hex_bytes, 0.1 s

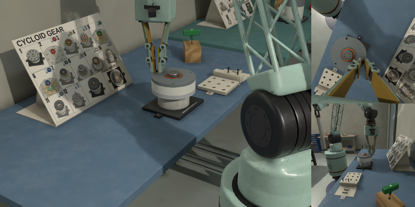R -4 514 1358, 0 100 0, -96 0 28, 14. Base. Camera 653, -1 44 90, 100 2 0

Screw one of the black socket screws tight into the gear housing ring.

7FD8008058097FF610EAF800800800
